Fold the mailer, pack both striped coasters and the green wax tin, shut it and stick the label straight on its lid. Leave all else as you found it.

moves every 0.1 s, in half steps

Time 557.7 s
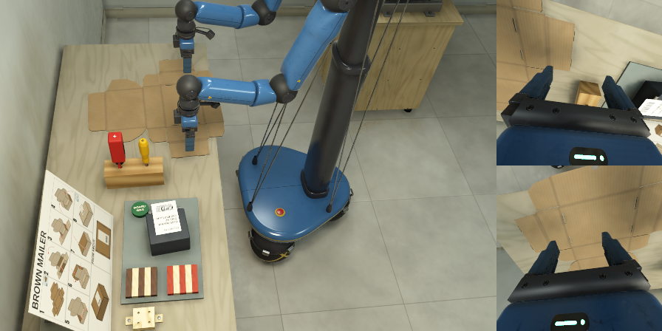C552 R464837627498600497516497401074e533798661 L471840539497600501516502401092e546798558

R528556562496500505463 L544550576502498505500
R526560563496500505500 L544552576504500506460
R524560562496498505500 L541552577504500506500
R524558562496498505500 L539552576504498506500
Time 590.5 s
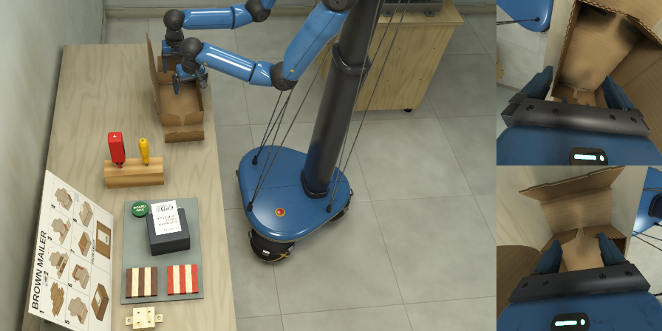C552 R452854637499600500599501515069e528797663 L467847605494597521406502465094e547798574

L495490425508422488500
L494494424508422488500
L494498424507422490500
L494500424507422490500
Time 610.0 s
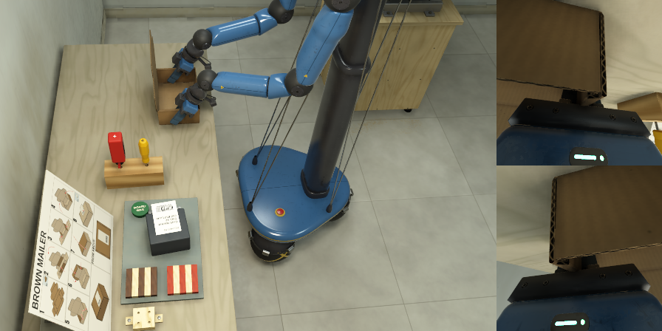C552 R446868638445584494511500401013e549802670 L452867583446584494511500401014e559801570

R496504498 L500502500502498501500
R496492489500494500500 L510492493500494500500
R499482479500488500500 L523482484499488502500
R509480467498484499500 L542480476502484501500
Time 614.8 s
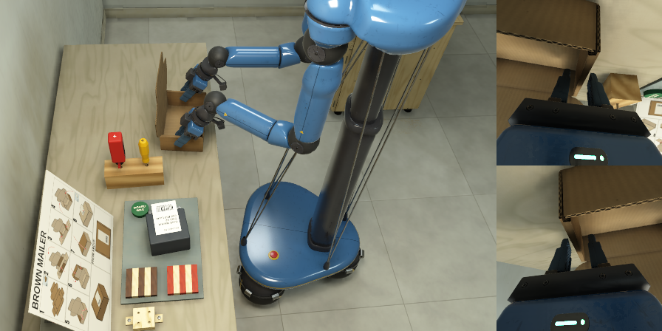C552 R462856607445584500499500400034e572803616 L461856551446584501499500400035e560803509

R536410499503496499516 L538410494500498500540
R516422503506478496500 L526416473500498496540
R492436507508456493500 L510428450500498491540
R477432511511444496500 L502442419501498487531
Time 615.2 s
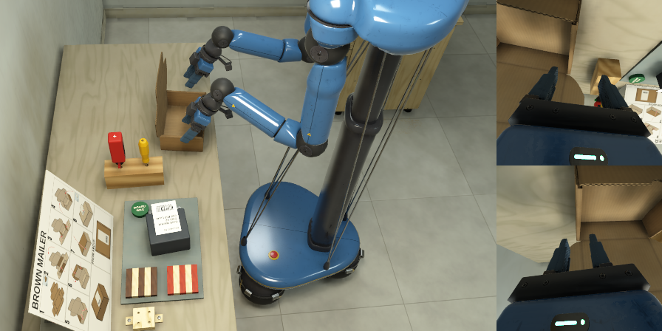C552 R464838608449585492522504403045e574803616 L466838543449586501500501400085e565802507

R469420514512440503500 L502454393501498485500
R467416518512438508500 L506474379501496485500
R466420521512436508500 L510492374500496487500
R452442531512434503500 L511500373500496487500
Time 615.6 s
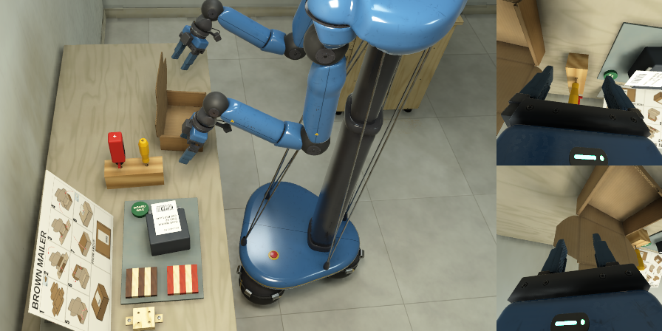C552 R456821612453584475565514425050e561801618 L467833516459591501502502400094e568802508

R441466541508432497500 L509502372499496484500
R438486544500430491500 L506504375499496484500
R443498542493430486500 L504504378498496486500
R462500529487440485500 L506504399499498488500
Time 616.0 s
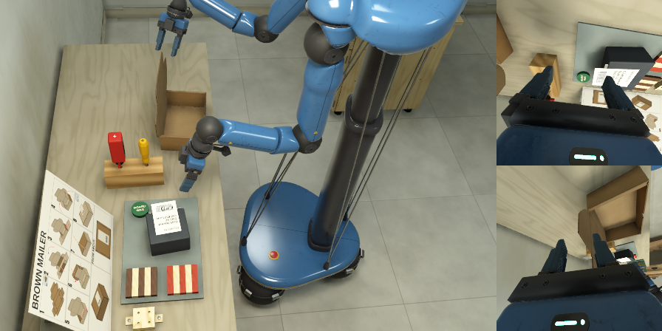C552 R444818621478586454594507468050e534791627 L469833489469595500504502400094e562803510

R482496516481452484500 L506502421500498491500
R491496509480460482500 L507500433499498493500
R493494510482464483500 L508500431499498493500
R497496505487476490500 L507500410499496488500
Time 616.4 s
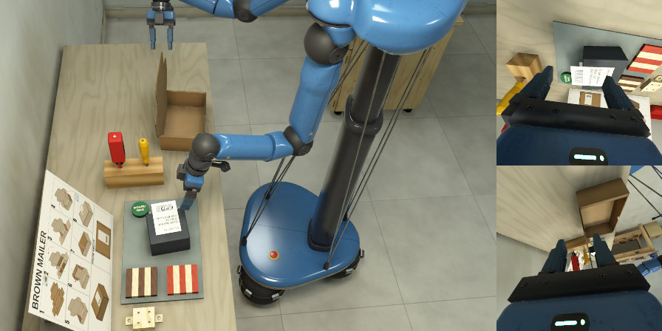C552 R441817623505579439600493498050e516777635 L470834473475597500505502400094e554802507

R499500502 L505502385500496487500
L506502375500496487500
L509502372499498484500
L511510373499498484500
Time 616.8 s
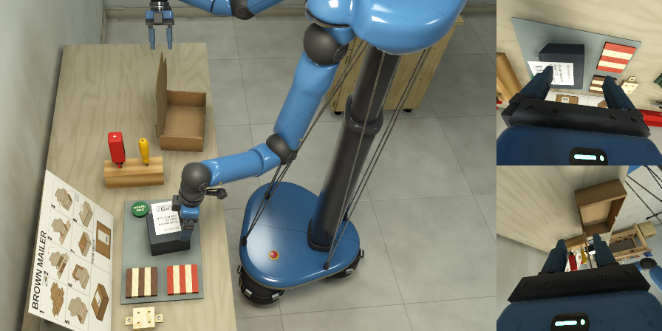C552 R441817624506578438600492499050e514775636 L471834449485599500507501400094e541800496

L510526381500496487500
L508558402500496487500
L506586426498496486500
L505588447499498488500
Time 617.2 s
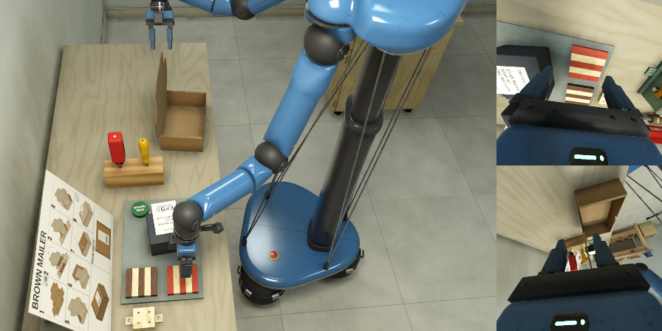C552 R441817623506579438600492499050e514775636 L474849426497600501510501401094e533794483

L504572464500498491500
L502542481498498495500
L502514496
hold
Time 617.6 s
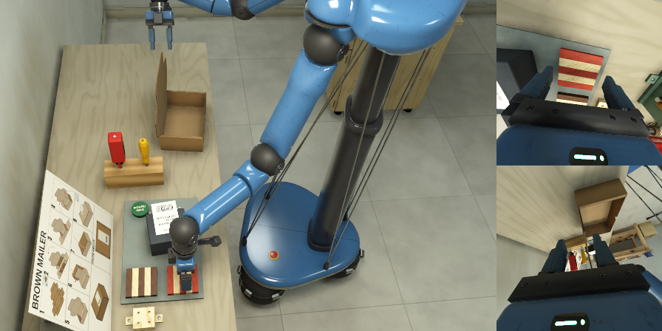C552 R441817623506579439600492499050e514775636 L474857422500600500511500401094e530792479

hold
hold
hold
R500498500
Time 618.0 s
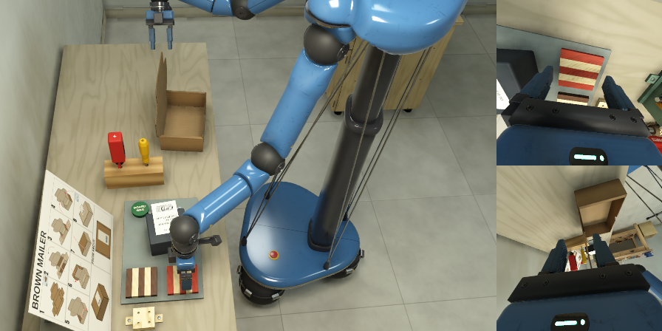C552 R441817623506579438600492499050e514775636 L474856422500600500511500401094e530792479

R504496500
hold
hold
hold
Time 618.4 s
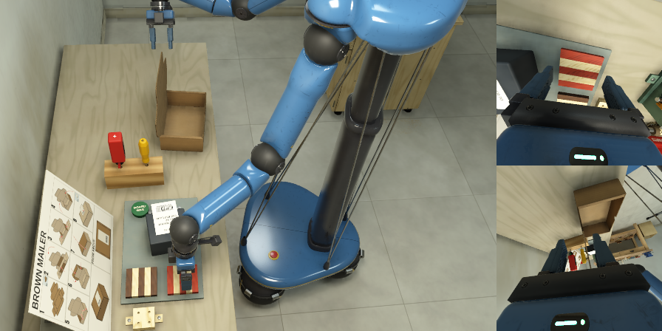C552 R442817623506579439600492499050e515775636 L474856422500600500511500401094e530792479

L492530498500502500500
L484558497500504500500
L486550496
L495530497
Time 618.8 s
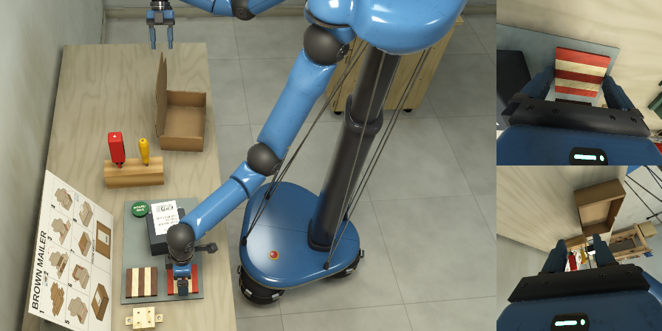C552 R442817623506579439600492499050e515775636 L472866422500600500509500400094e527790477

L500518500
L502510501500500500490
L502504501
hold
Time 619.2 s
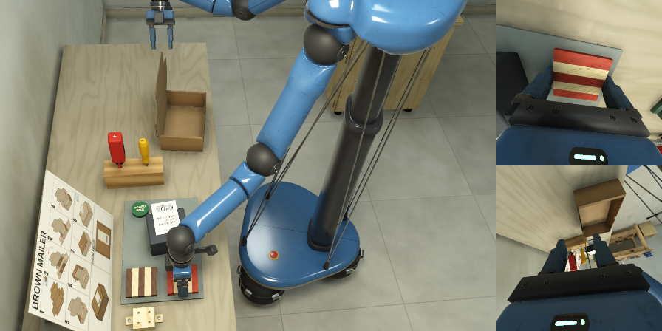C552 R442817624506579438600492499050e514775636 L472868422500600500509500400090e526790476

hold
L500500500
L500492500500500500493
L500482500500500500504
L500466500
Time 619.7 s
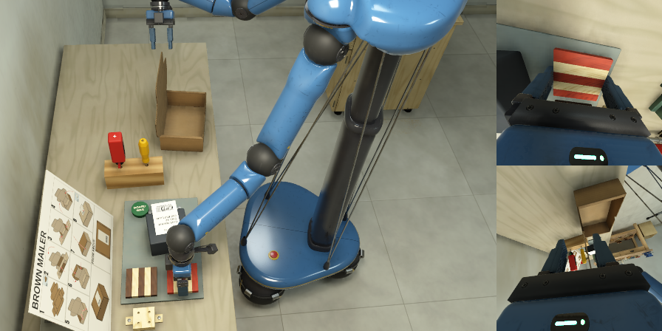C552 R442817623506579439600492499050e514775636 L472866422500600500509500400089e527790477

L499454502497498501500
L495442511488494512500
L494434522480490524500
L493418534477488531500
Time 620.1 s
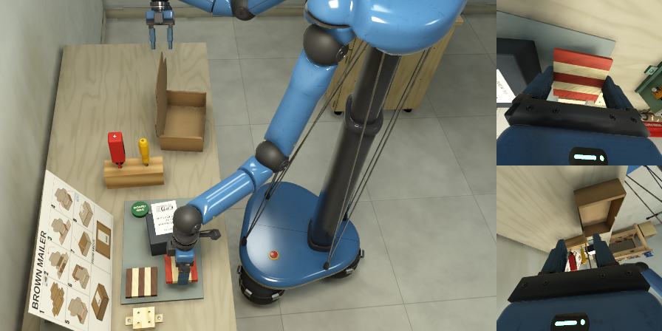C552 R442817623506579439600492499050e514775636 L470852425488599489516491402089e534795485

L490402544476488533500
L490408564481490531500
L491430591490496526500
L490458610498502519500
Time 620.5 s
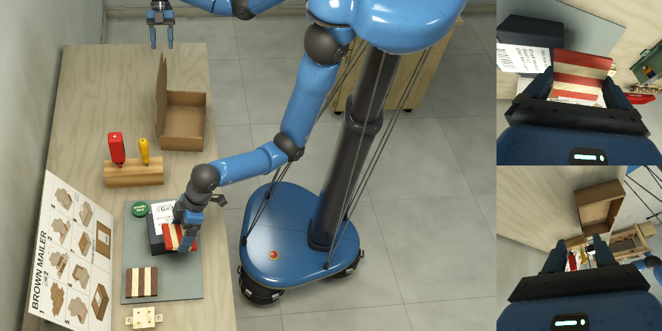C552 R442817624506579438600492499050e514775636 L468834442468592476524484404089e547801500

L489482623504506511500
L491496628508508506500
L492502631511512505500
L492502631511514505500
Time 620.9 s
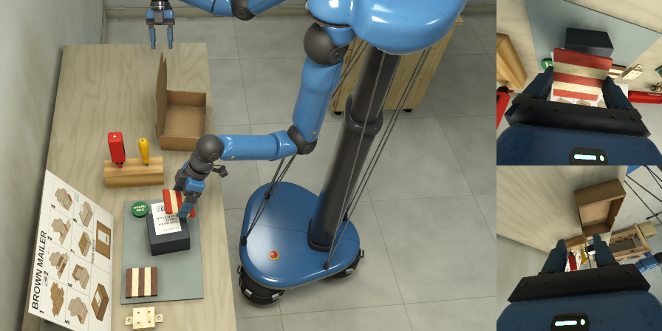C552 R442817624506579439600492499050e514775636 L466833470463591484517490402089e558803509

L492502631510514502500
L493502632510516502500
L493500632513518501500
L493500632513518501500
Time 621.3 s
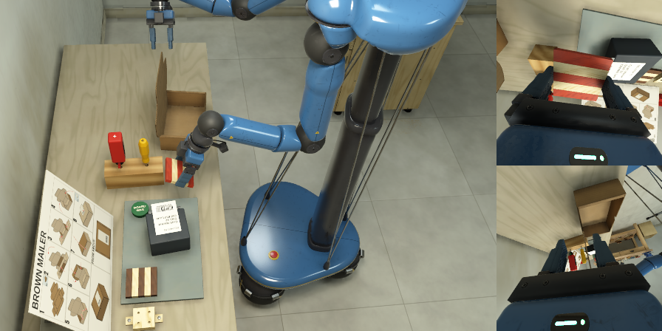C552 R442817624506579439600492499050e514775636 L465833499460592495506497400089e564803510

L493502632511518501500
L493502632512518499500
L493500633512518499500
L493500632510516498500
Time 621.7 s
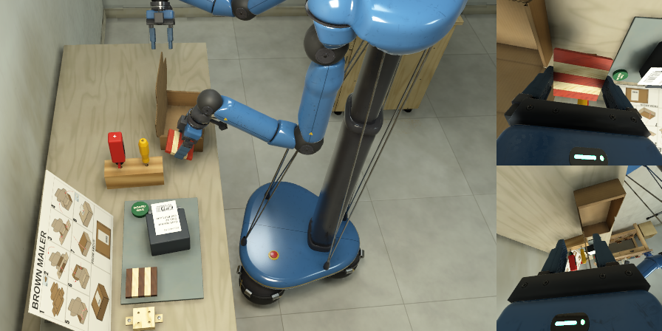C552 R442817623506579439600492499050e514775636 L464833528461592507493504400089e563803509

L495500633511514496500
L495502633511514496500
L493502632511512496500
L495510628509510491500
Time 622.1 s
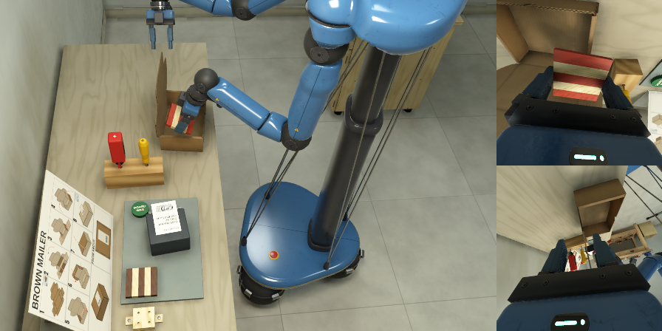C552 R442817623506579439600492499050e514775636 L463834556465592516485512402089e554802512

L498528623503506484500
L501558606496502476500
L503588583488496468500
L506600554484488464500
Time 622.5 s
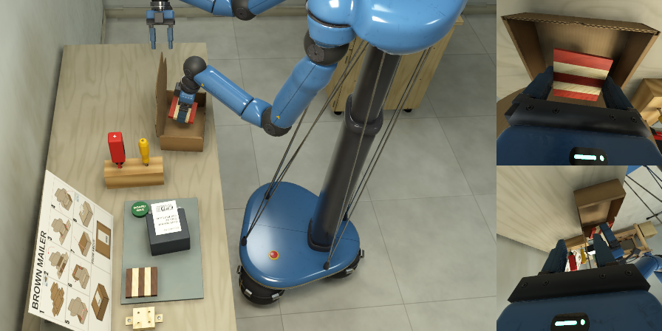C552 R442817624506579439600492499050e515775636 L463846576481597513486510401089e539799523

L509598524479482464500
L508582506482484472500
L504562500491492487500
L503544499499498497500
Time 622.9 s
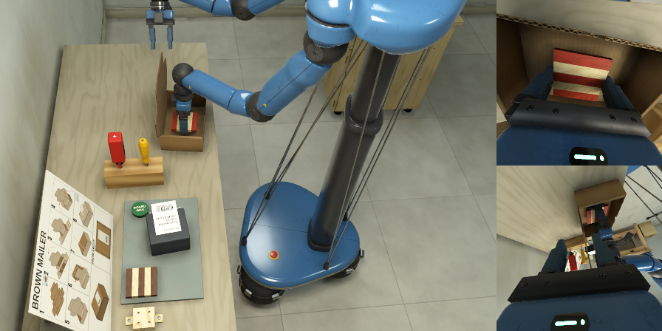C552 R442817624506579438600492499050e515775636 L464866579501600499498499400089e528794533

L503530499
L503520499
L500512500
L499506502
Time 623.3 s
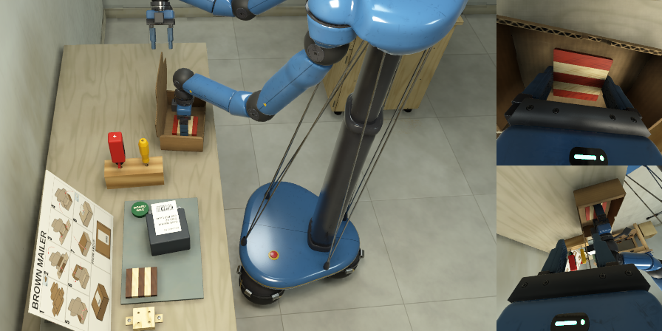C552 R442817623506579439600492499050e515775636 L464870579500600500498500400089e527793533

L500504500
hold
hold
L500500500
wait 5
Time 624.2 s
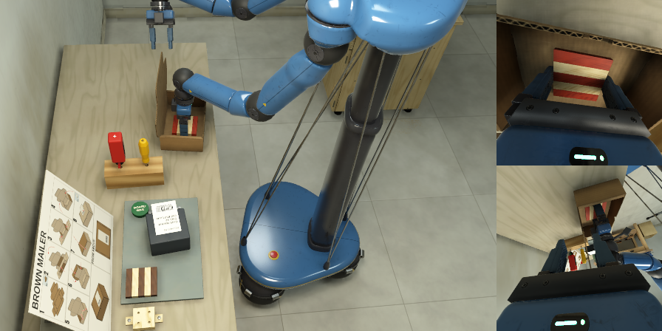C552 R442817624506579438600492499050e514775636 L464870579500600500498500400089e527793533

hold
hold
L500500500500500500510
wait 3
L500496500
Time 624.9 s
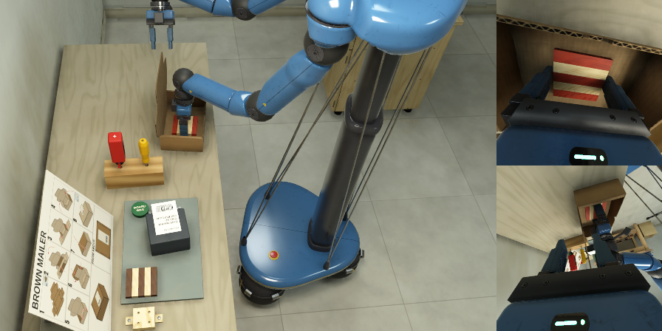C552 R442817624506579438600492499050e514775636 L464870579500600500498500400094e527793533

L500486500
L503470499
L503448499
L500430496
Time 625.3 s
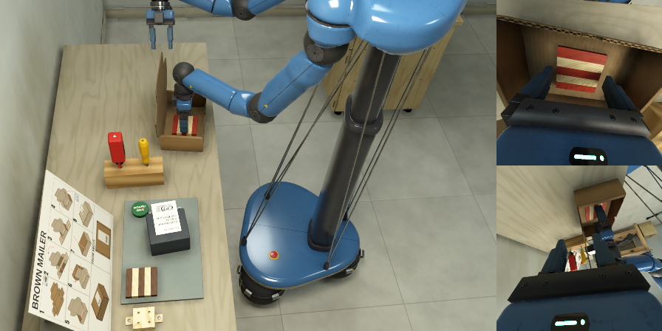C552 R442817624506579438600492499050e514775636 L464861579500600500498500400094e529794532

L496420480499500502500
L495414464498498504500
L492404450498498504500
L489400438500498504500
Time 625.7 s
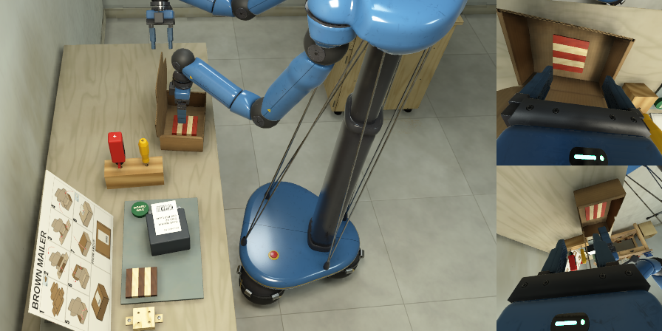C552 R442817624506579438600492499050e514775636 L463841570497600500499500400094e531796528

L487420414499498506500
L487446392497498505500
L484474378498496504500
L482494374500496504500
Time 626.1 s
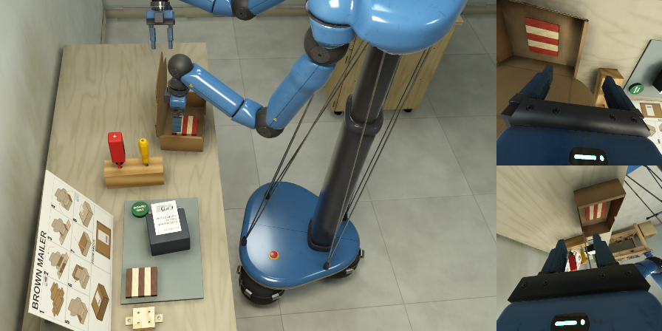C552 R442817624506579438600492499050e514775636 L459831546493600500501500400094e534798520

L482500372499498506500
L482500372497498505500
L483500371497498505500
L483502371499498506500
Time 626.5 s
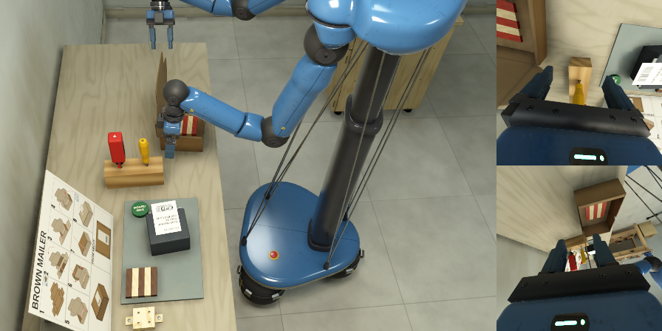C552 R442817624506579438600492499050e514775636 L456831518489599500502500400094e537800512

L483502371498498508500
L481500372497496507500
L481500372497496505500
L482500370499498506500
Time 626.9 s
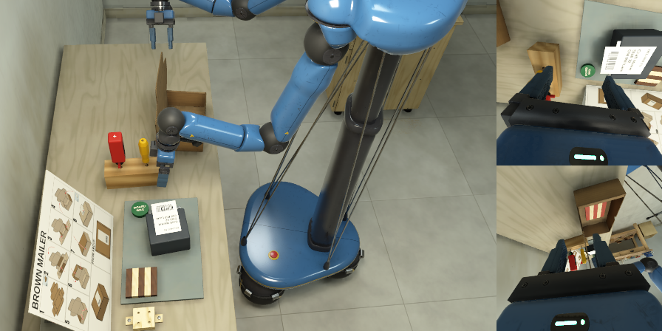C552 R442817624506579438600492499050e514775636 L452831494484599500504500400094e536799506

L483500371499498506500
L481500372497498505500
L482500370497496505500
L483500371499496506500
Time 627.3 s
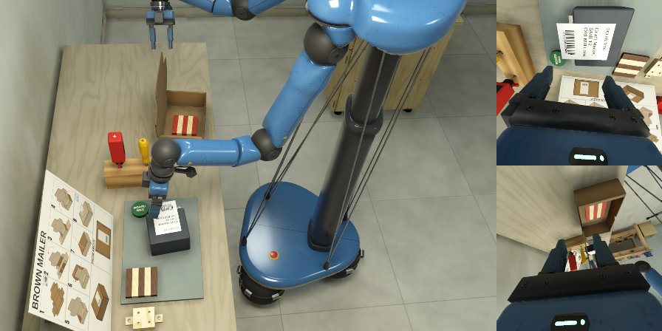C552 R442817624506579438600492499050e514775636 L448831462480598499506501400094e530797497

L483500371499498506500
L482504372497498507500
L483522377497498507500
L485546387499498506500
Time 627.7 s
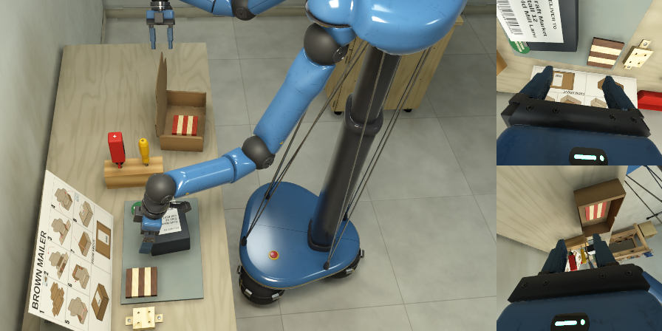C552 R442817623506579438600492499050e514775636 L444834435475597499507500400094e523791484

L488576408499496506500
L490594431497496505500
L494588451497498505500
L496566465
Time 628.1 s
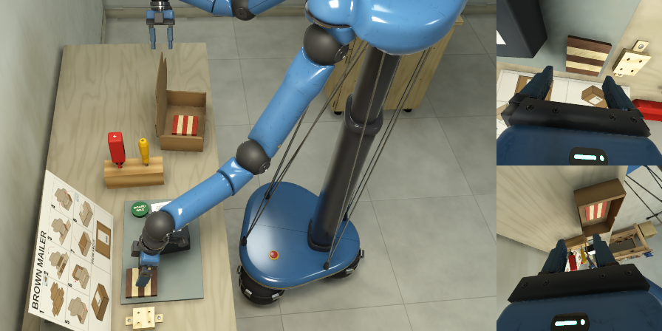C552 R442817623506579439600492499050e515775636 L442853421472596498509501400094e519785475

L500536482
L501510494499498502500
hold
hold
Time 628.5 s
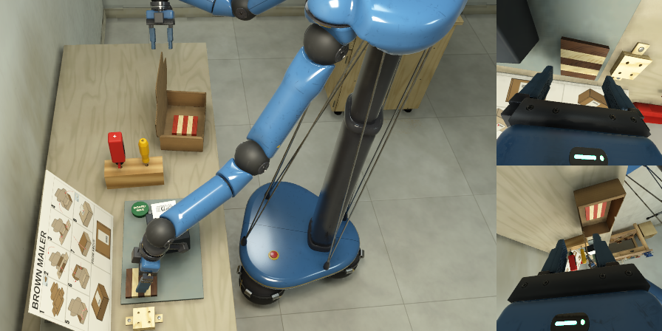C552 R442817623506579438600492499050e515775636 L442855419471596498509500400094e518784473

hold
L500506500
L498532499
L497554496
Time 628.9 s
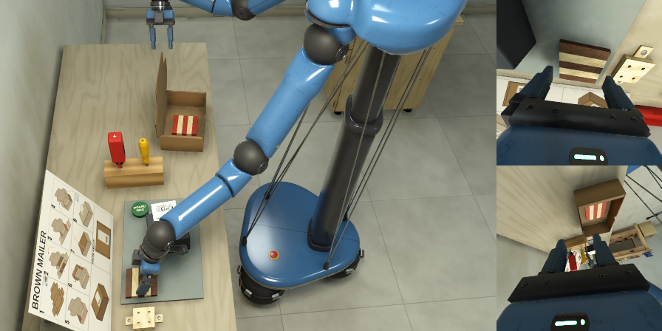C552 R442817624506579438600492499050e514775636 L442860419471596497509500400094e517783472

L499550497
L499532497
L500518500
L502508501498500499490
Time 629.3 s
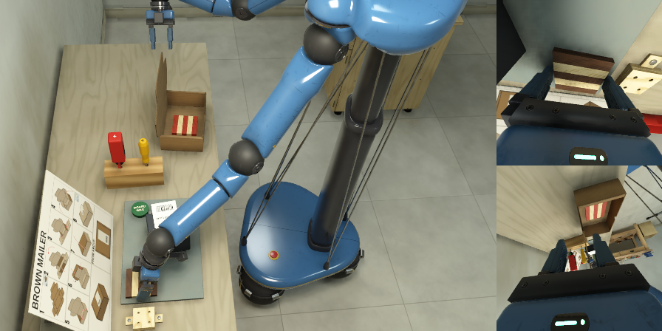C552 R442817623506579439600492499050e514775636 L441867419471596497509500400094e514779469

L504504502
hold
L500500500
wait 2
L500500500502500501493
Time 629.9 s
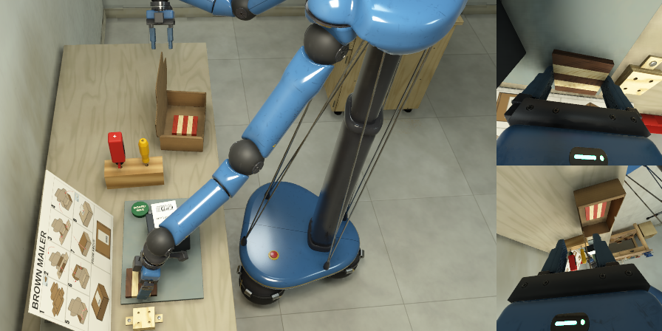C552 R442817624506579438600492499050e514775636 L442867419471596497509499400090e514779469

L500492500502500501504
L500482500
L500468500
L502456501497500501500
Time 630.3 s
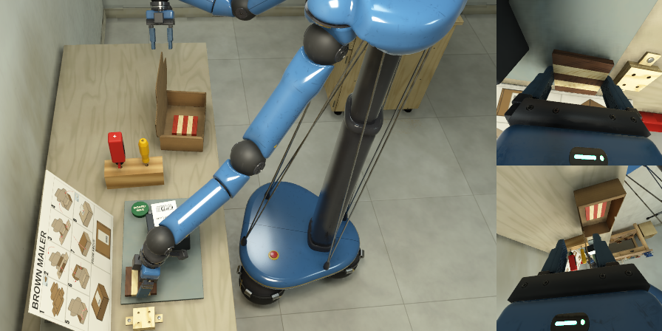C552 R442817623506579439600492499050e514775636 L442864419471596497509500400089e515781471

L504448506491496509500
L506446511484494519500
L509444513483492523500
L512428517482490525500
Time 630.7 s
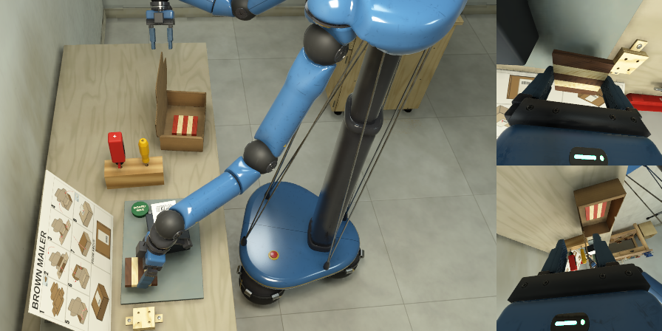C552 R442817623506579438600492499050e514775636 L443852421461591487514492401089e526791481

L516406523480488528500
L520392529482488529500
L521382534484488530500
L524376538486488531500
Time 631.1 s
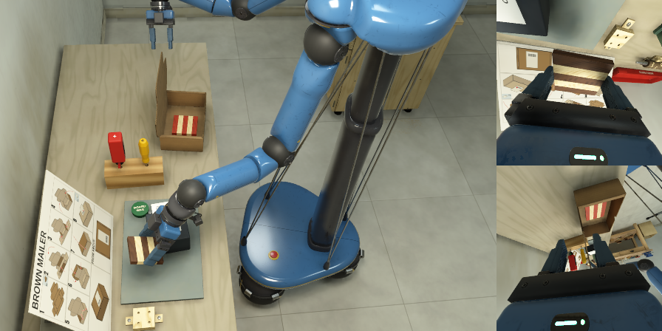C552 R442817623506579438600492499050e514775636 L447828427444578471526483405089e540799494

L525378545488490530500
L523394559493492525500
L520428589498498519500
L519460615505506513500
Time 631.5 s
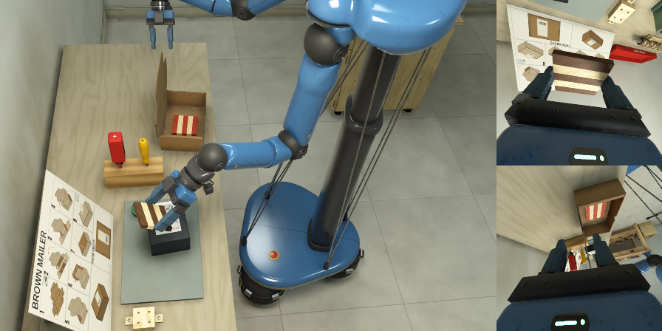C552 R442817623506579439600492499050e514775636 L453806442433565463534483408089e552802504

L518482628509510509500
L516496631511514505500
L515502633513518501500
L516502636513520500500
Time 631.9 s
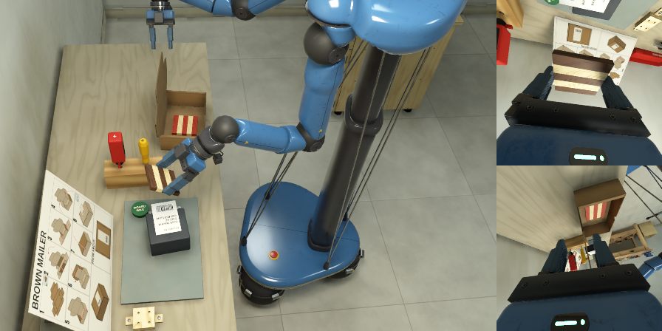C552 R442817624506579438600492499050e514775636 L457804470427564475526491404089e565802512

L516504636512520499500
L516504636512522499500
L515502637512524497500
L517502638512526497500
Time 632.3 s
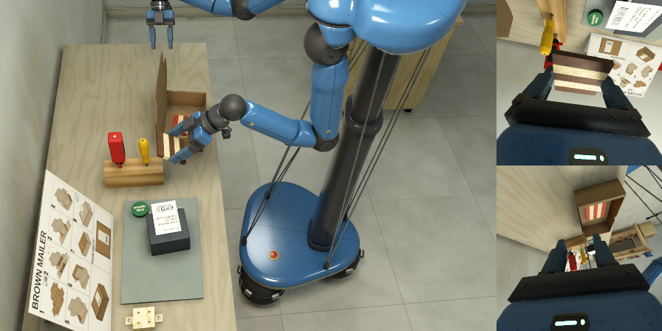C552 R442817623506579439600492499050e514775636 L460804496426566489513499401089e575801511

L517502638512528497500
L518502636512528497500
L517502638512528497500
L519502639511528496500
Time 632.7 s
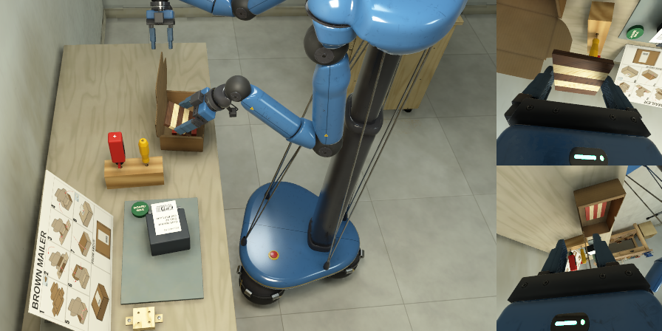C552 R442817624506579439600492499050e514775636 L464805526427568510493507400089e576801505

L519502639511526494500
L520504637511524494500
L520506637510524493500
L513524628507518490500
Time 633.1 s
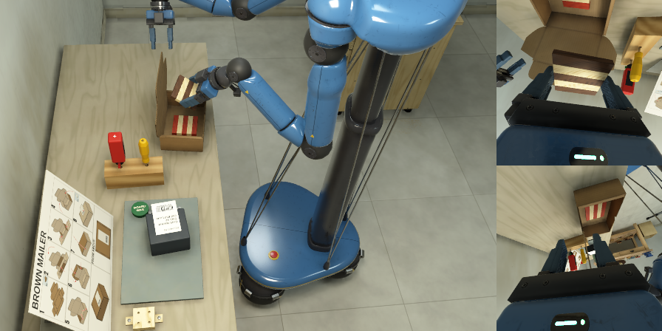C552 R442817623506579439600492499050e514775636 L469805560434569530474516405089e567802505

L501562602500508480500
L490598573492498474500
L482618542488490470500
L478628523484484468500
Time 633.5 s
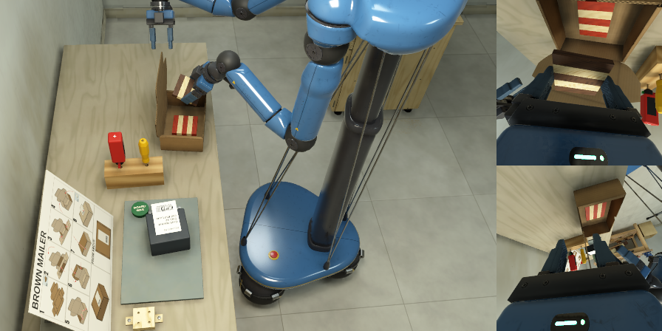C552 R442817624506579439600492499050e515775636 L467824577447581526477516404089e556803512

L478632514480482466500
L484624510480482468500
L494610504478482472500
L500590500482486478500
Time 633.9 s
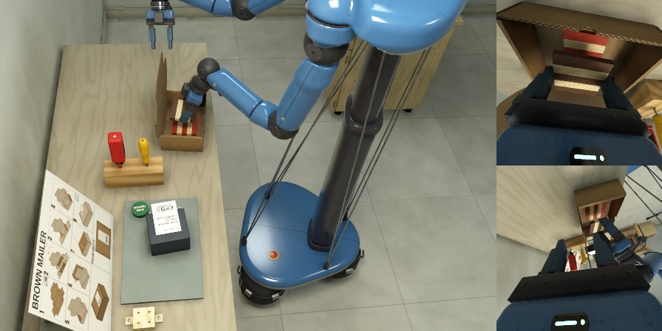C552 R442817623506579439600492499050e515775636 L464852579466594505494504400089e544800523

L503566499490492489500
L503546499
L503532499
L501522498
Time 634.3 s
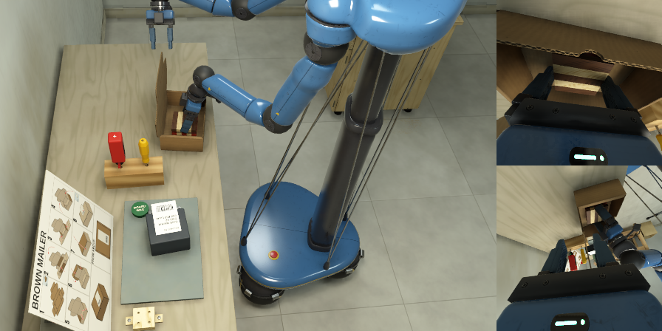C552 R442817624506579438600492499050e514775636 L464864579471596500498499400089e541799526

L500514500
L499506502
L500504500
hold
hold
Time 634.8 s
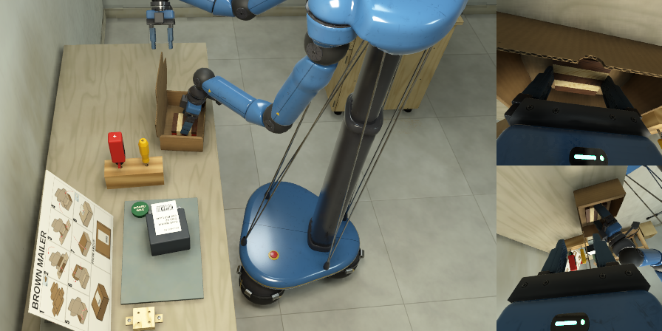C552 R442817623506579438600492499050e515775636 L464866579471596500498500400089e541799526

L500500500
hold
hold
hold
L500500500500500500510
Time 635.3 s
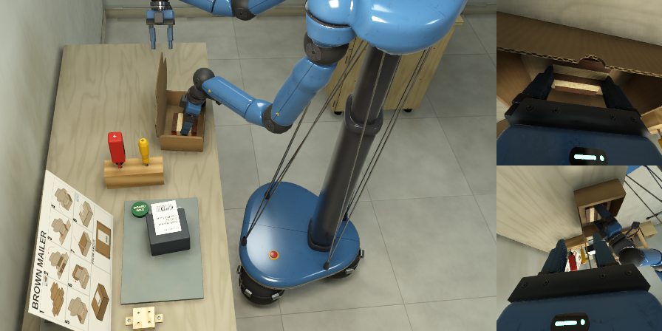C552 R442817624506579438600492499050e514775636 L464866579471596500498500400089e541799526

hold
hold
hold
L500496500
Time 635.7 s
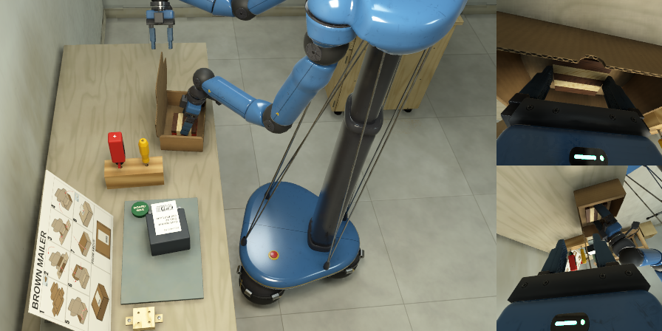C552 R442817624506579438600492499050e514775636 L464866579471596500498500400094e541799526

L500486500
L503472499
L503448499
L505432494500500500484
